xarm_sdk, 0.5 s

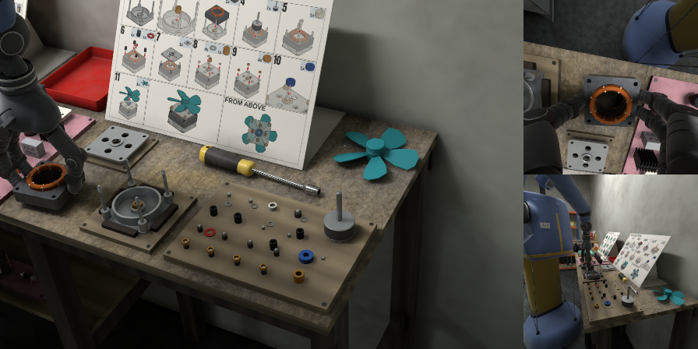R 459 85 26, -1 -1 -100, -90 44 0, 82, tips 0 -52 176, 15 52 178, -15 52 178. Camera 787 -917 766, 2 79 -62, 99 -9 -7
arm.set_servo_cartesian([458.7, 85.5, 25.8, 179.8, -0.5, -115.8])
arm.set_gripper_position(455)
arm.move_thumb(0.0, -52.3, 176.5)
arm.move_index(15.2, 51.9, 177.7)
arm.move_middle(-15.2, 51.7, 177.8)

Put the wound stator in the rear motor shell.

arm.set_servo_cartesian([484.9, 74.6, 93.1, 179.7, -0.4, -117.0])
arm.set_gripper_position(372)
arm.move_thumb(0.0, -22.3, 171.4)
arm.move_index(15.2, 27.4, 174.6)
arm.move_middle(-15.2, 27.1, 174.7)
